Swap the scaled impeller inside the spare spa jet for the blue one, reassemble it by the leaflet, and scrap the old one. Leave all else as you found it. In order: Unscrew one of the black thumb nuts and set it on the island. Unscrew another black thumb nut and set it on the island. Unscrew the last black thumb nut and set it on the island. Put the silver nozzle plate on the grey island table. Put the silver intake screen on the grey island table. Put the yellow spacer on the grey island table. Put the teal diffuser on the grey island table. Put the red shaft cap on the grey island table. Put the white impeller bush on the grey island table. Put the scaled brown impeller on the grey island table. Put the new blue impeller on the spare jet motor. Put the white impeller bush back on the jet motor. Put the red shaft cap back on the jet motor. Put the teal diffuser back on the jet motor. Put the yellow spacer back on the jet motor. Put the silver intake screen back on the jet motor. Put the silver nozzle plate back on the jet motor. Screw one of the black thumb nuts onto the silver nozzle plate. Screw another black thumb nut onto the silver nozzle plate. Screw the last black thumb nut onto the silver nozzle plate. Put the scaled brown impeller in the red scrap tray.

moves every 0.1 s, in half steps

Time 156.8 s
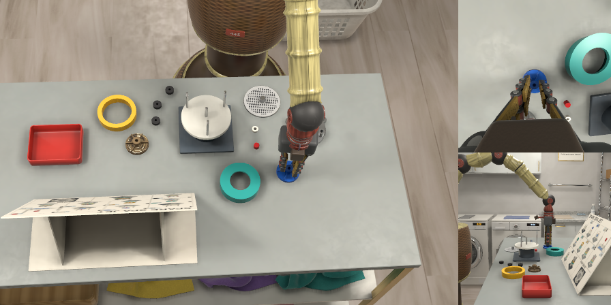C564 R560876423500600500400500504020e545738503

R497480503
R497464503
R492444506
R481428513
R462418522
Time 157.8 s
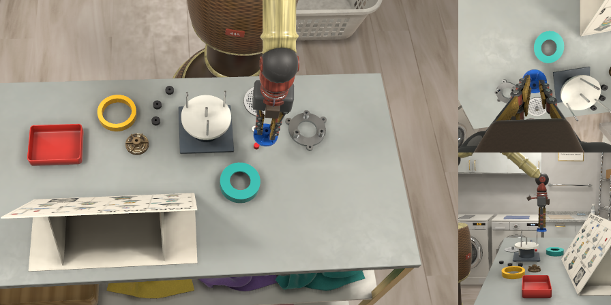C564 R540841434501600499400501504020e534715522

R426426542
R418434545
R410450549
R407464552
R407480552
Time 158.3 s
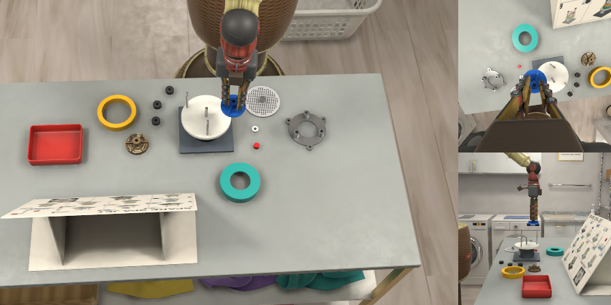C564 R517828447501600499400501504020e525705537

R413492548
R428506540
R447516531
R470532516
R489546506
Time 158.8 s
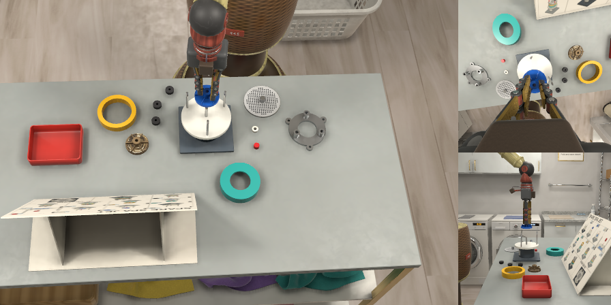C564 R503833454501600500400501504020e520703540

R500548503
R502542501
R500532503
R499524504
R499510504
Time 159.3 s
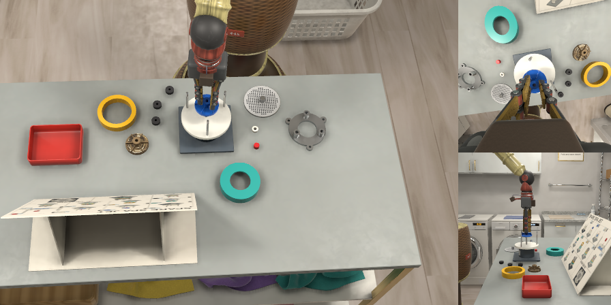C564 R503843454500600500400500504020e519707535

hold
hold
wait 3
R499498502
hold
R499502502
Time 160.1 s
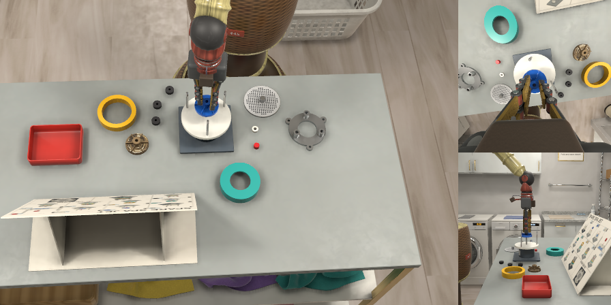C564 R503844454500600500400500504020e519708535

R499506502
R499508502
R499506502
R500506503
R499508504
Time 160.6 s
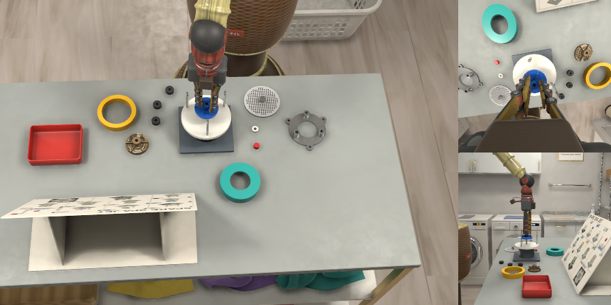C564 R503847454500600500400500504020e518709534

R499508504
R499508502
R499508502
R499508502
R500508503
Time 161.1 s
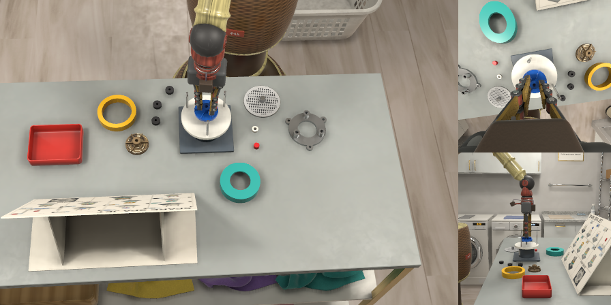C564 R503850454500600500400500504020e518710532

R500508503
R499508504
R499508502
R499508502
R499506502
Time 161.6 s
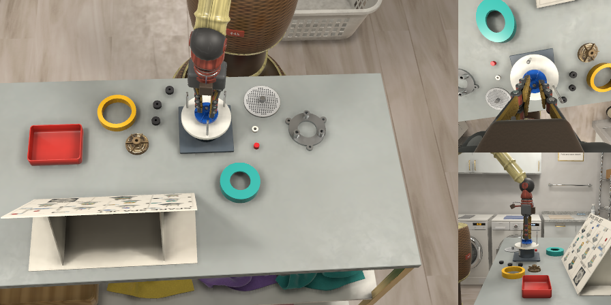C564 R503853454500600500400500504020e518712530

R499506502
R499508504
R499508504
R499508502
R499504502
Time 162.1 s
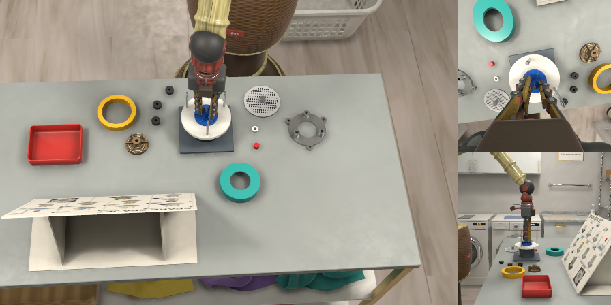C564 R503856454500600500400500504020e517713529

hold
hold
R500498503500498500516
hold
hold
hold
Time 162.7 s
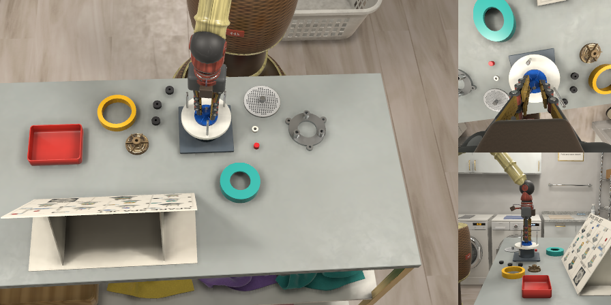C564 R503856454500600500400500503027e517713529

R499496502
R497492503
R497482503
R500466503
R500442503
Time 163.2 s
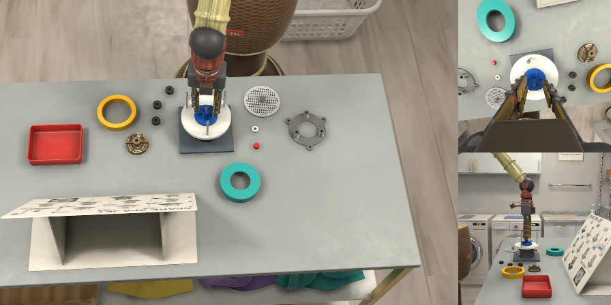C564 R503851454500600500400500503036e518711531

R500420503
R500408503
R506406502
R528420501
R554442502
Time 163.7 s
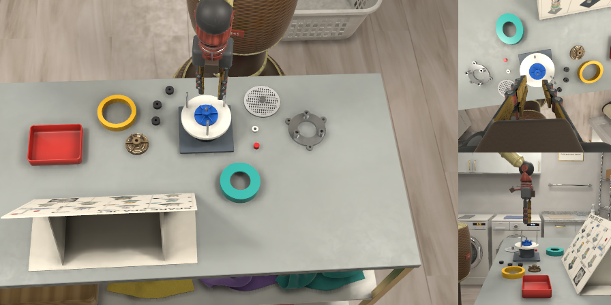C564 R507829454500600499400500503036e521703542

R578470505
R594496505
R590530507
R577558506
R557580505
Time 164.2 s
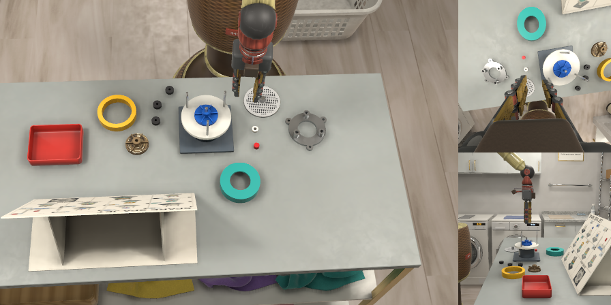C564 R530836455499600500400499503036e529703541

R543592503
R533600505
R526600504
R516596503
R507588504
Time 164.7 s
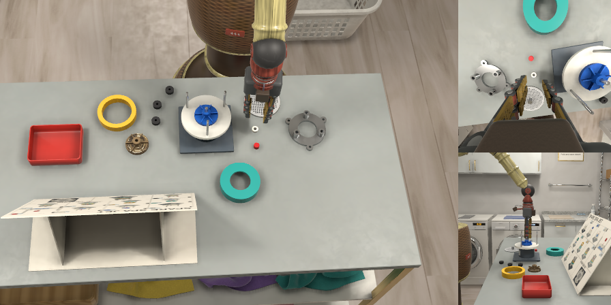C564 R538863455500600501400500503036e533714527

R500574503
R497560503
R496542502
R497526503
R497510503
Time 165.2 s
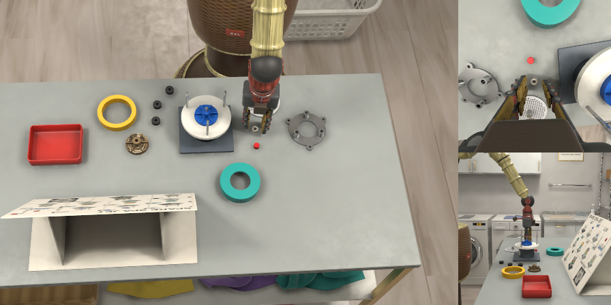C564 R538876456500600500400500503036e534722520

R499500502
hold
hold
R499508502500502500494
R500516500
R500516500500500500500
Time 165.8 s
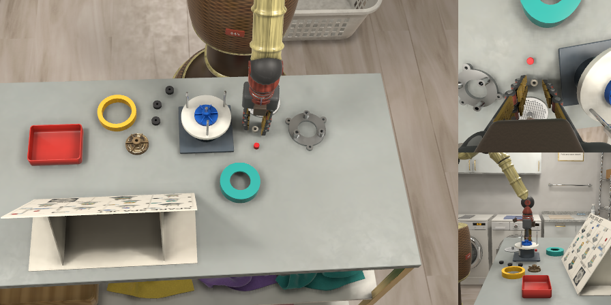C564 R538878455500600500400500504036e534724518

R499510502
R499504504
hold
R499496502
hold
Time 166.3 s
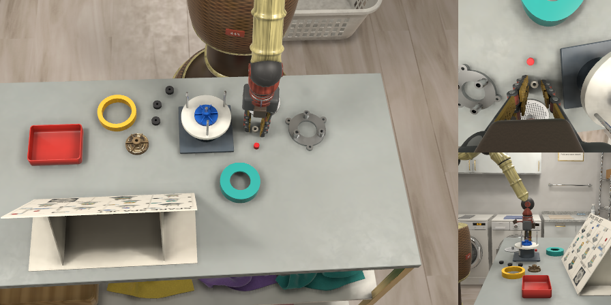C564 R538880455500600500400500504030e534725517

hold
hold
R499496502500500500480
hold
hold
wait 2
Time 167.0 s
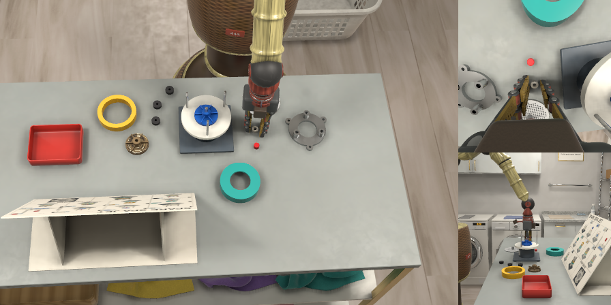C564 R538880455500600500400500504023e534725517

hold
hold
hold
hold
hold
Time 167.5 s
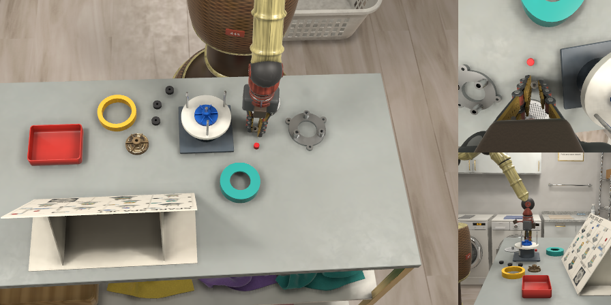C564 R538880455500600500400500504016e534725517

R497488503
R497474503
R496452502
R492428503
R487408502
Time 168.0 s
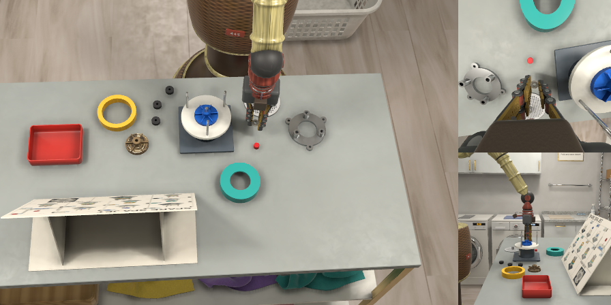C564 R537868455500600500400500504016e533719522

R480398504
R476392500
R475390502
R469392499
R462396501
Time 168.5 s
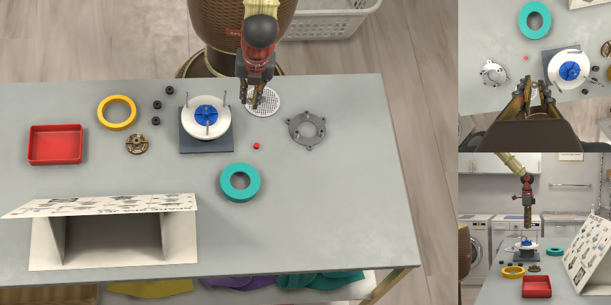C564 R530839455500600499400500504016e530706537

R445408499
R423426499
R408456499
R401484498
R415516500
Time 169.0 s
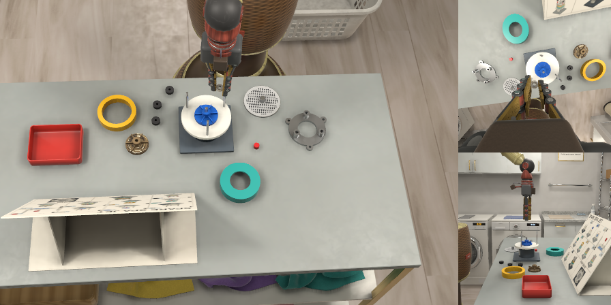C564 R508827454501600500400501504016e523702543

R445540499
R472556502
R489558504
R499554504
R500544503
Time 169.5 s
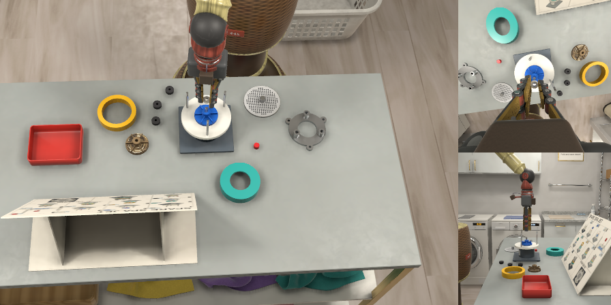C564 R503842454500600500400500504016e519707536

R500538503
R499530502
R499516502
R499504504
R499498504
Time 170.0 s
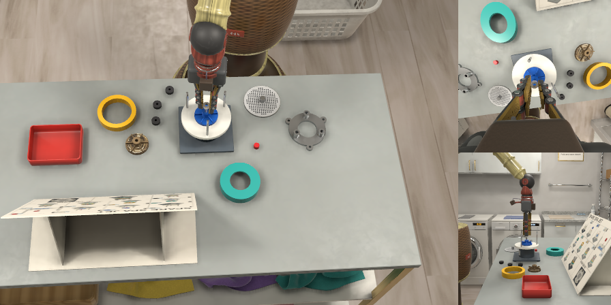C564 R503848454500600500400500504016e518709533

hold
hold
hold
R500500500
R500502500
R500506503
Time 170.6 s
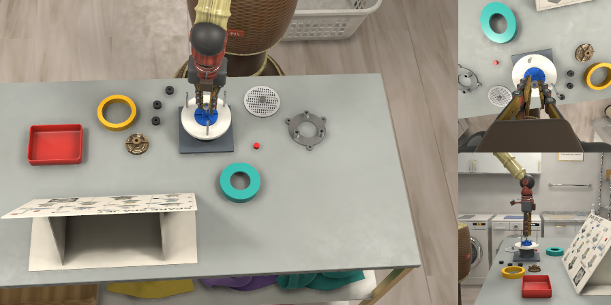C564 R503848454500600500400500504016e518710532

R499508504
R499510504
R499508502
R499508502
R499508502
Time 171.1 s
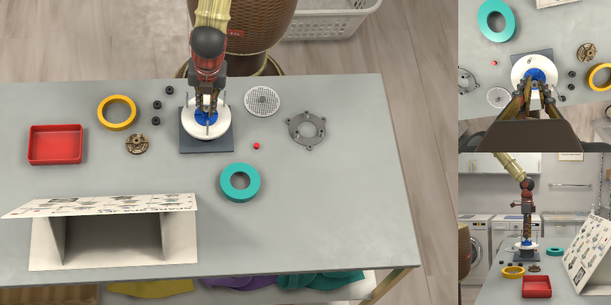C564 R503851454500600500400500504016e518711531

R499508502
R499508502
R500504503
R500500503
hold
hold
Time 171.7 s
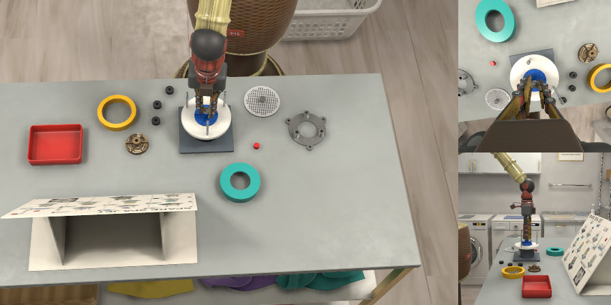C564 R503853454500600500400500504016e518712530

R500498503500500500514
R500496503500498500500
hold
R497496503
hold
R499494502
